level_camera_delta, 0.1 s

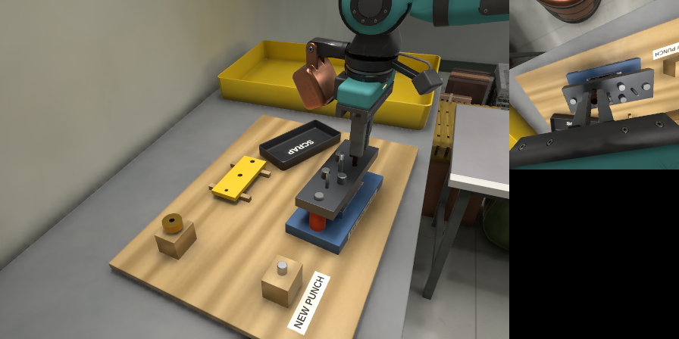R 149 337 500, 0 100 0, -56 0 -83, 13. Camera 480, -4 60 80, 100 6 0

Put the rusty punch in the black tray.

R499465508503500504496
